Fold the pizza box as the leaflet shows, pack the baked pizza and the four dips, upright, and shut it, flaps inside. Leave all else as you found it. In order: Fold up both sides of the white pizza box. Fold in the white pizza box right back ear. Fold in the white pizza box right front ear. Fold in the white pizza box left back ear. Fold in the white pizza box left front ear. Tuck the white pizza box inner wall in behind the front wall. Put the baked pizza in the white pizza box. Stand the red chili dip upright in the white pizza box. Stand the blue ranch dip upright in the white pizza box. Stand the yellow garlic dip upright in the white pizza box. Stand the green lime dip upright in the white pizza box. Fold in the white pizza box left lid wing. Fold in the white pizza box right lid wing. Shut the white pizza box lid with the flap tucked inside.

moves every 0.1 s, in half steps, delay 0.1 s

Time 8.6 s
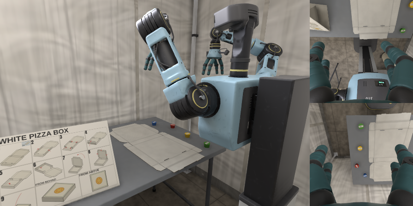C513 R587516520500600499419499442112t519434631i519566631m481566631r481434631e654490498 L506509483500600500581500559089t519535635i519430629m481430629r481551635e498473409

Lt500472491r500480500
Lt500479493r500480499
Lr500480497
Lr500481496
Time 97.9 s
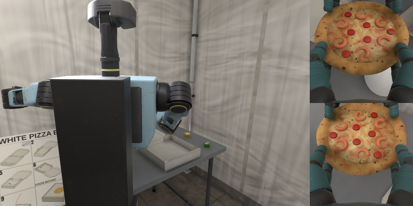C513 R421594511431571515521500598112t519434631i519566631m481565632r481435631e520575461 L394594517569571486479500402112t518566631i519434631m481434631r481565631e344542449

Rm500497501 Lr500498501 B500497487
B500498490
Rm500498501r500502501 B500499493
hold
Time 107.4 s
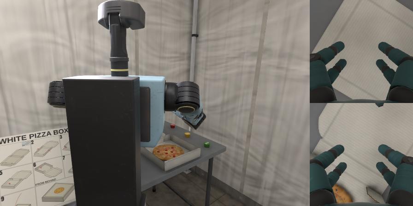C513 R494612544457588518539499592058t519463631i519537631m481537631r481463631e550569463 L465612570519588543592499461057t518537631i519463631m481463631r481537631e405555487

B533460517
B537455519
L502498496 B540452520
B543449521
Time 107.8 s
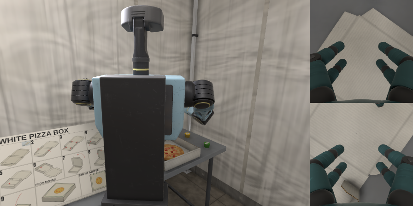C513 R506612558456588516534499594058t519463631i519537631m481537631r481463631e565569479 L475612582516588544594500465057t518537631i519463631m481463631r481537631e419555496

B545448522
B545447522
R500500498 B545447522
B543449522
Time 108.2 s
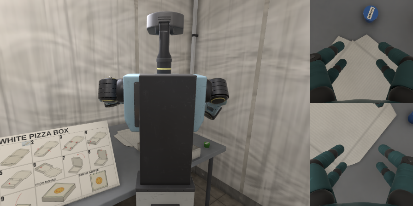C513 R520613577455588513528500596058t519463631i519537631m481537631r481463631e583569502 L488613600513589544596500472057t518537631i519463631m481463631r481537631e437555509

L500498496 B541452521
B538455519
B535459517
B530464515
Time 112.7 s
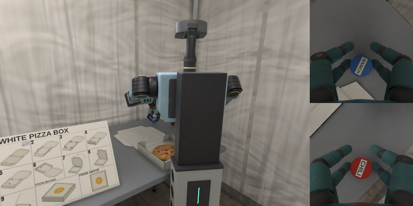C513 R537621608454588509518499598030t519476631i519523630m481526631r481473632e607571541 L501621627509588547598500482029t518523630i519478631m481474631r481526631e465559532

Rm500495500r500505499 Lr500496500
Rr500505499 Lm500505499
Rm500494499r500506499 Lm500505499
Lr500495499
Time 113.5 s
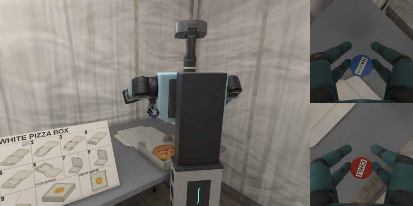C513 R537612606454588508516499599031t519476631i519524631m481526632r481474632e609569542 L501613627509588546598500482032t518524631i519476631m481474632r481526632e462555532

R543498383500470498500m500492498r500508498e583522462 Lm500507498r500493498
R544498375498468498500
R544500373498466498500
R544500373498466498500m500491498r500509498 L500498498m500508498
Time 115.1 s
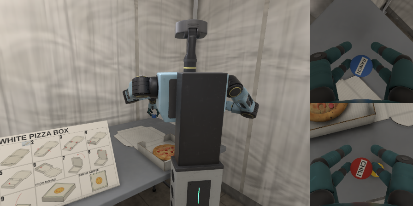C513 R558612546456588483464500593031t519476631i519524631m481525631r481474631e647572516 L501612627509588546598500482032t518524631i519476631m481475631r481525631e463555533

Lm500511498r500489498
Rr500513497 Lm500511497e499476508
L502498498e500454516
Rm500487497 Le498436516
Rr500513497 Lm500511497r500488497e504432518
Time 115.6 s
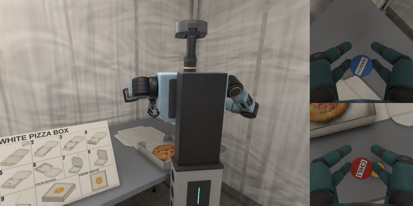C513 R558612546456588483464500593031t519476631i519524631m481525631r481475631e647572516 L502613627509588546598500482032t518524631i519476631m481475631r481525632e462552533

Le510432517
Rr500514497 Lm500511497e518432516
Rm500486497 Le526432516
Lr500487496e532438515
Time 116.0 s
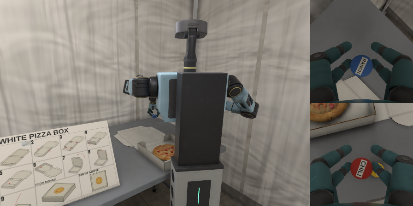C513 R558612546456588483464500593031t519476631i519524631m481525631r481475631e647572516 L502613627509588547598500482032t518524631i519476631m481475631r481526632e463541536

Re498502500 Lm500512497e537444512
Rr500515496 Le541448508
Rm500485496 L496496498r500487496e545452506
Le539466504
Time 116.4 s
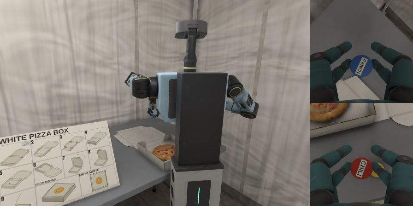C513 R558612546456588483463500593031t519476631i519524631m481525631r481475631e647572516 L502613627509588546598500482032t518524631i519476631m481475631r481525631e468530538

Lr500486496
L498496498
Rm500484496
Rr500516495 Lm500513496
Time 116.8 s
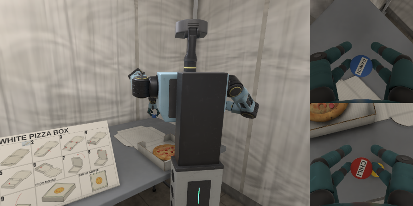C513 R558612546456588483463500593031t519476631i519524631m481525631r481475631e647572516 L502612627509588546598500482032t518524631i519476631m481475631r481525631e473525539

hold
Lr500486496
Rm500483495 B497502505
Rr500516495 Lm500514496 B489508519
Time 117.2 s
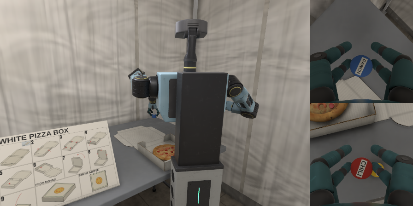C513 R558612546456588483463500593031t519476631i519524631m481525632r481475631e647572516 L501612627509588546598500482032t518524631i519476631m481475631r481525631e473525539

Lr500485496 B479516537
B470522551
Rr500517495 B466525557
Rm500482494 B467524555
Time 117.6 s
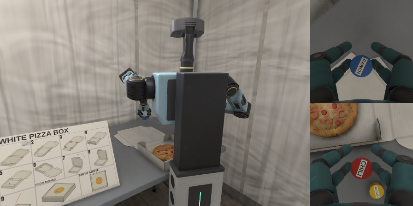C513 R542612536458588477453500588031t519476631i519524631m481525632r481475631e636572517 L476613610503588547600500494032t518524631i519476631m481475631r481525631e460525523

B473520545
Lm500515496 B483512529
Rm500482494 Lr500484495
hold
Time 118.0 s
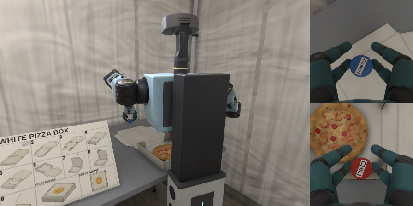C513 R527611524461588473443500582031t519476631i519524631m481525631r481475631e621572516 L453612589498588547600499505032t518524631i519476631m481475631r481525631e446526499

hold
Rm500481494r500518494
hold
Lm500516496
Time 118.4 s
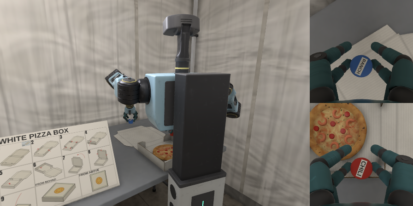C513 R528612526461588473443500582031t519476631i519524631m481525631r481475631e621572516 L454613591498588547600500505032t518524631i519476631m481475631r481525631e447526499

Lr500484495
hold
Rr500519494
Rm500480493 Lm500516495r500483495
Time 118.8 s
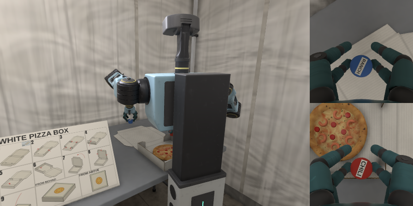C513 R528612525461588473443500582031t519476631i519524631m481525631r481475631e621572516 L454612591498588547600500505032t518524631i519476631m481475631r481525631e446526498

hold
Lm500517495
hold
hold
Rm500480493r500520493 L520500454500492500500e495462494
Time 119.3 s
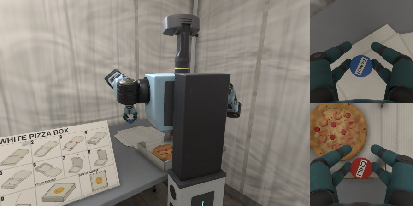C513 R528612525461588473443500582031t519476631i519524631m481525631r481475631e621572516 L454612591498588547600500505032t518524631i519476631m481475631r481525631e446525499

L537500410498482500500e488430483
L552498374498476498500e484416476
Rm500479493 L558500360496474498500m500518495e469438469
L565506363494476499500r500482495e411522455
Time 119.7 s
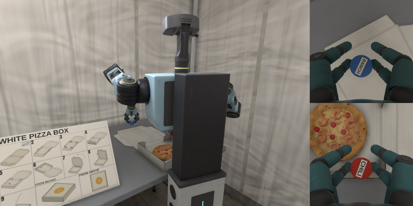C513 R528612525461588473443500582031t519476631i519524631m481525631r481475631e621572516 L458613580494588546599500513032t518524631i519476631m481475631r481525631e445516496

L560504377496478498500e369610437
Rr500521493e498504500 L553498390500478498500e366686421
L543490389504476500500m500518494e403724409
L541488381504472502500e452736402
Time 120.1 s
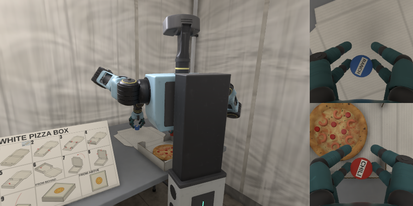C513 R528612525461588473443500582031t519476631i519524631m481525631r481475631e621572516 L470614558490590542597500524032t518524631i519476631m481475631r481525631e429527488

L542490373504470504500e500728401
L543494369502468504500e539708402
Rm500478492 L547498365502468504500r500481494e567684405
Rr500522492 L551500364500468502500e585660405
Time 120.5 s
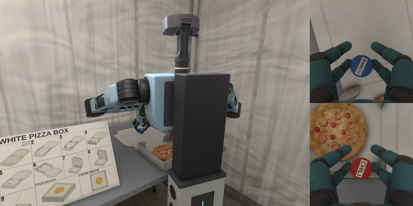C513 R528612525461588473443500582031t519476631i519524631m481525631r481475631e621572516 L478612539484589542593499537032t518524631i519476631m481476631r481525631e424563472

L555500362500470502500e597636406
L500500496500500498500m500518494
L501498494500500498500
Lr500480494
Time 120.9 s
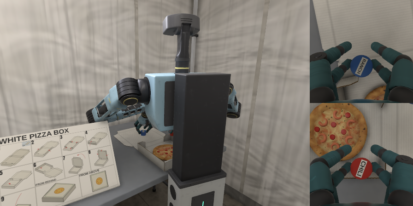C513 R528612525461588473443500582031t519476631i519524631m481525631r481475631e621572516 L481612533481589542591500541032t518524631i519476631m481476631r481525631e427571468

L499498494
hold
Rm500477492r500523492 Lr500480493
hold
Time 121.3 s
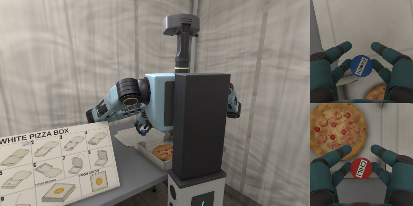C513 R528612525461588473443500582031t519476631i519524631m481525631r481475631e621572516 L481612533482589542591499541032t518524631i519476631m481476631r481525631e427571468

R498498498 L509492505498510500500e506506501
R496498500 L524480520498528500500m500519494r500480493e515508509
R494500503 L539468532496544498500e518500522
R494500505 L548460541496554498500r500480493
R494508503502500498500 L551456545496558498500
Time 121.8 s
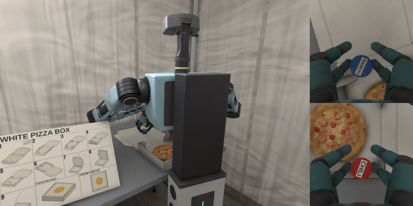C513 R527612525461588473443500582031t519476631i519524631m481525631r481475631e621572516 L484610535487590543595500530032t518524631i519476631m481475631r481525631e429572469

R496522500 L553452547500562500500
R498538498r500524491 L555452547504564500500
R498548498m500476491 L557452547506564499500r500479493
R500552498 L555454547508564497500
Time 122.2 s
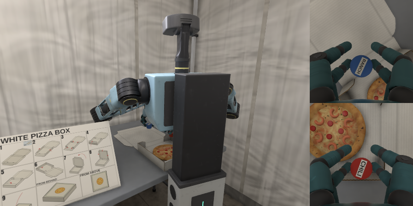C513 R526615526462588473443500582031t519476631i519524631m481525631r481475631e619573516 L493603543501590543600500497032t518524631i519476631m481475631r481525631e431569476

R500552498 L553454545508560497500
R500550498 L544464536506550497500m500520494e513474529
R500546498 L526476522
R500534498 L513488509502516500500
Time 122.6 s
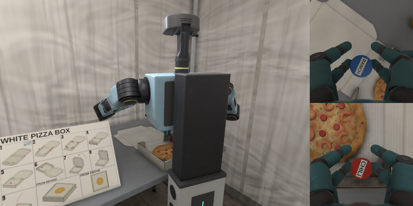C513 R526624526462588473443500582031t519476631i519524631m481525631r481475631e619576514 L502596551517589542593500463032t518524631i519476631m481475631r481525631e434564482

R500520498
Rr500525491
Lm500520493
hold
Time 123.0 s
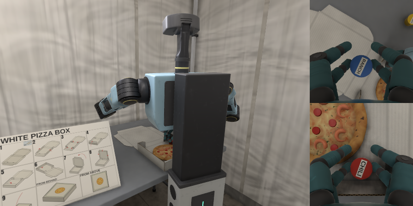C513 R526628526462588473443500582031t519476631i519524631m481525631r481475631e619577513 L504594552520589542590500457032t518524631i519476631m481475631r481524631e434563483

Rm500475491
hold
Lm500521493
Lr500478492
L498500498
Rr500526490
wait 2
Rt500494500i500507500m500480492r500520492
Rt500492500i500508500m500483493r500518493
Rt500493500m500484493r500516493
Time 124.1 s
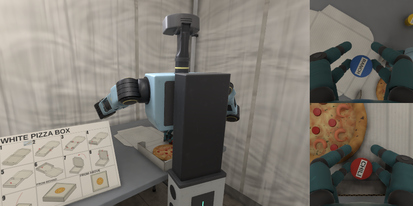C513 R526628526462588473443500582033t519475631i519524631m481525631r481475631e619577513 L503595552520589542590500457032t518524631i519476631m481475631r481524631e434563483

Rm500485494r500515494
Rm500486495r500514495
Rm500487496r500513496 Lm500522493
Rm500488496r500512496
Rm500489497r500510497
Rm500490497r500509497
Rm500491498r500508498
Rm500492498r500507498 Lr500477492
Rm500494499r500506499
Rm500495499r500505499
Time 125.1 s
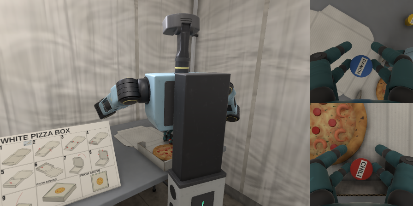C513 R526628526462588473443500582047t519468631i519531631m481526630r481474630e619577513 L503595552520589542590500457032t518524631i519476631m481475631r481524631e434563483

Rm500496499r500504499
Rm500497500r500503500 Lm500522492
Rm500498500r500502500
Rm500499500r500501500
Rm500499500r500501500 Lm500523492
Rm500501500r500500501
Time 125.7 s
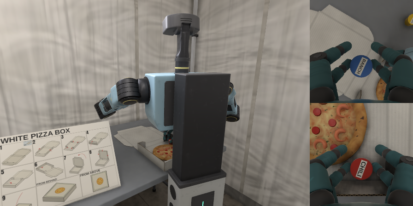C513 R526628526462588473443500582047t519468631i519531631m481526630r481473630e619577513 L503595552520589542590500457032t518524631i519476631m481475631r481524631e434563483

Rr500499500
Rm500502500r500498500
Rm500503501r500498500
Rm500504500r500497500
